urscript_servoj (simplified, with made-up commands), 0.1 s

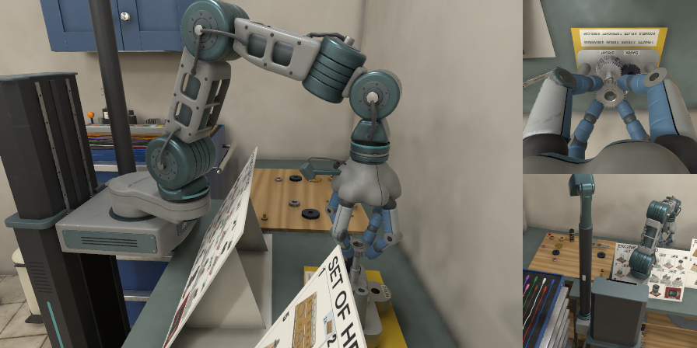R joints 27 -7 16 100 0 64 -64, 568 -200 973, 0 0 -100, 71 70 0, 36, tips 0 -27 156, 28 0 157, 0 28 157, -27 0 157. Torso joints 573. Base. Camera 447 -700 1292, -10 93 -36, 99 11 0
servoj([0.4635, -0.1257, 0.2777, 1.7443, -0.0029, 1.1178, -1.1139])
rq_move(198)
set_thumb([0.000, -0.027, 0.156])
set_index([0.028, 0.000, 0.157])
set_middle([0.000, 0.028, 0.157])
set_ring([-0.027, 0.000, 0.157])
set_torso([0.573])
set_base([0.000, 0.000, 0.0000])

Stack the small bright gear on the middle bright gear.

servoj([0.4631, -0.1266, 0.2866, 1.7595, -0.0029, 1.0938, -1.1126])
rq_move(221)
set_thumb([0.000, -0.014, 0.151])
set_index([0.009, 0.000, 0.147])
set_middle([0.000, 0.008, 0.147])
set_ring([-0.007, 0.000, 0.147])
